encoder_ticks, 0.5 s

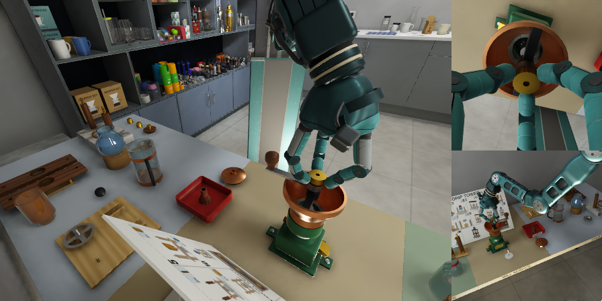R joints 2 30 75 30 -79 130, 589 37 214, 0 -1 -100, -65 -76 0, 26, tips 0 -22 151, 18 10 152, -18 11 151. Torso joints 836. Base. Camera 873 -66 447, -81 -15 -56, -16 99 -3
2069,2389,2897,2393,1153,3523,26,0,-22,151,18,10,152,-18,11,151,836,0,0,2048

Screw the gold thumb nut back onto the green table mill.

2084,2583,2528,2475,868,2866,22,0,-20,150,14,8,150,-16,9,150,836,0,0,2048
